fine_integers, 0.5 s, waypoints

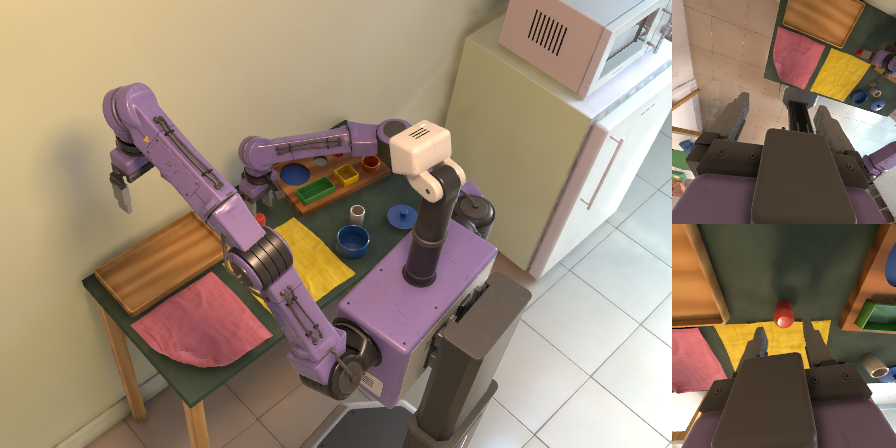R 590 -107 94, -1 -1 -100, 0 -100 1, 52. L 518 278 543, 0 0 -100, 0 -100 0, 94. Base. Camera -324 854 1672, 36 -52 -78, -77 -63 7
58992,-10708,9372,31350,15,-97,5158,51846,27771,54297,31412,-8,8,9400,0,0,0

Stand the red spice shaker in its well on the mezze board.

58978,-10721,8925,31385,33,-76,5158,51839,27665,54317,31415,-18,5,9400,6,0,-2
